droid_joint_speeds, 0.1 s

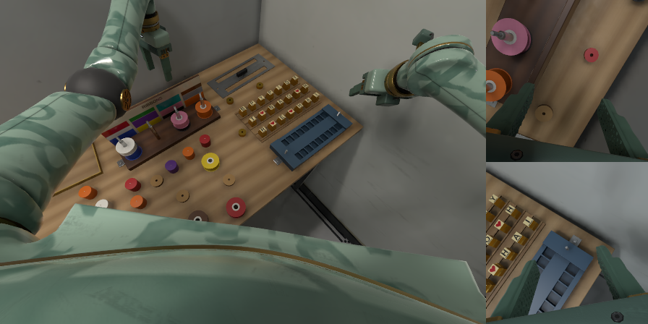R joints 58 52 -56 109 70 -90 -104, 563 -273 176, 57 1 -82, 1 -100 0, 65. L joints 67 11 -7 45 69 -151 28, 594 338 154, -15 8 -99, 49 87 0, 72. Torso joints 354. Base. Camera 122 9 568, 43 6 -90, 14 -99 0

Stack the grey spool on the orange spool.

[0.00, 0.00, 0.00, -0.01, 0.00, 0.01, -0.01, 0.41, -0.51, 0.13, 0.86, 0.69, 0.12, -0.51, 1.44, 0.35, 0.000, 0.000, 0.000, 0.00]
